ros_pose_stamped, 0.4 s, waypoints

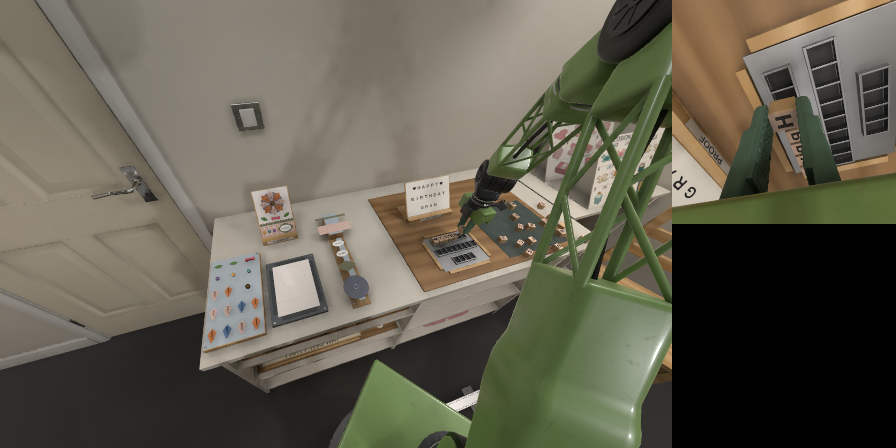R 740 125 55, 0 0 -100, -72 -70 0, 23. Base. Camera 9 237 687, 59 36 -73, 52 -85 0
pose: {position: {x: 0.7395, y: 0.1245, z: 0.0554}, orientation: {x: -0.921, y: 0.390, z: 0.000, w: 0.002}}
gripper: {position: 0.0228}
base: {forward: 0.0000, left: 0.0000, turn_left: 0.000}

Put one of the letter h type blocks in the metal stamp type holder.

pose: {position: {x: 0.7371, y: 0.1266, z: 0.0504}, orientation: {x: -0.934, y: 0.358, z: 0.000, w: 0.002}}
gripper: {position: 0.0000}
base: {forward: -0.0001, left: 0.0001, turn_left: 0.000}
